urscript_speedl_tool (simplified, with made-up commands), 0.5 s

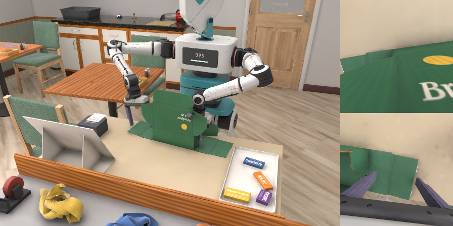R -169 808 1460, 14 99 -7, -89 16 43, 120. L 133 830 1289, 0 100 0, -90 0 43, 2. Base. Camera 845, 0 45 89, 100 1 0

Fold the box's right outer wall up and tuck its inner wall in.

right: speedl(in_tool([0.000, -0.027, -0.003, 0.16, -0.01, 0.00]), a=5)
right: rq_move(16)
left: speedl(in_tool([0.000, 0.000, 0.000, 0.00, 0.00, 0.00]), a=5)
left: rq_move(248)
set_base([0.000, -0.001, -0.002])
